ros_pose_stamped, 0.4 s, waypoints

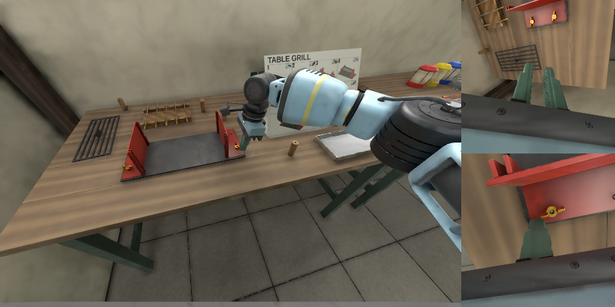R 609 -45 43, -4 17 -98, 96 26 1, 0. L 437 388 316, 46 1 -89, -87 18 -46, 16. Base. Head 0 47. Camera 215 -1 425, 69 0 -73, 0 -100 0
right_pose: {position: {x: 0.6092, y: -0.0446, z: 0.0427}, orientation: {x: -0.604, y: -0.792, z: -0.056, w: 0.068}}
right_gripper: {position: 0.0000}
left_pose: {position: {x: 0.4366, y: 0.3884, z: 0.3159}, orientation: {x: -0.624, y: 0.744, z: -0.151, w: 0.185}}
left_gripper: {position: 0.0162}
base: {forward: 0.0000, left: 0.0000, turn_left: 0.000}
head: {pan: 0.000, tilt: 0.813}

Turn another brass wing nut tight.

right_pose: {position: {x: 0.6147, y: -0.0073, z: 0.0425}, orientation: {x: -0.607, y: -0.790, z: -0.055, w: 0.068}}
left_pose: {position: {x: 0.4372, y: 0.3892, z: 0.3151}, orientation: {x: -0.624, y: 0.744, z: -0.151, w: 0.185}}
base: {forward: -0.0003, left: 0.0003, turn_left: 0.001}
head: {pan: -0.016, tilt: 0.796}
